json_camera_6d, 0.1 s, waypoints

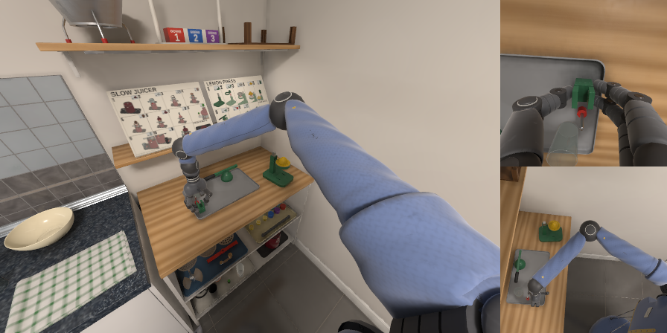R -269 208 898, 0 81 58, -80 35 -49, 30, tips 0 -28 177, 15 25 178, -15 25 178. Base. Camera 1590, 0 -81 -58
{"arm": {"position": [-0.269, 0.208, 0.898], "rotation": [0.599, 0.465, -0.652, -0.801, 0.351, -0.485], "gripper": 0.030, "thumb": [0.000, -0.028, 0.177], "index": [0.015, 0.025, 0.178], "middle": [-0.015, 0.025, 0.178]}, "base": [0.000, 0.000, 0.000]}

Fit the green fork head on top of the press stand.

{"arm": {"position": [-0.269, 0.208, 0.898], "rotation": [0.595, 0.469, -0.653, -0.804, 0.349, -0.482], "gripper": 0.012, "thumb": [0.000, -0.004, 0.167], "index": [0.015, 0.008, 0.172], "middle": [-0.015, 0.007, 0.172]}, "base": [0.000, 0.001, -0.001]}
